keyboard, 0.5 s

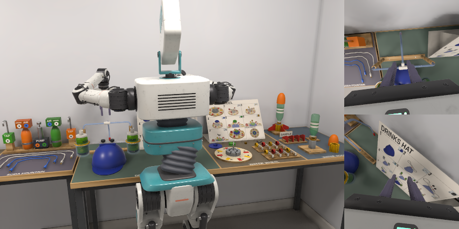R -26 437 1780, -29 91 31, 73 0 69, 42. L -433 441 1720, 0 100 3, 97 -1 25, 36. Base. Camera 693, 0 26 97, 100 1 0

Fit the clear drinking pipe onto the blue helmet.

L> d5 f1 w10 k2 e3
